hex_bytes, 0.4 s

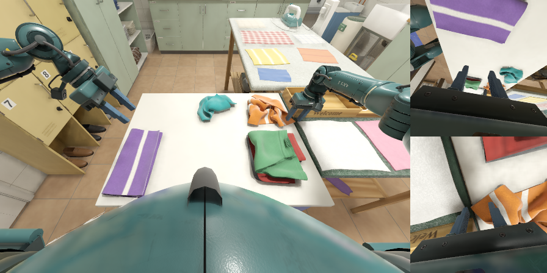R 406 484 492, -8 100 1, -100 -8 0, 44. L -230 304 330, 48 88 -2, 4 0 100, 45. Base. Head 0 52. Camera 1335, 0 78 62, 100 0 0

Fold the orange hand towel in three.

8027FE81D80080080098B80080080080080080096F800800800800800
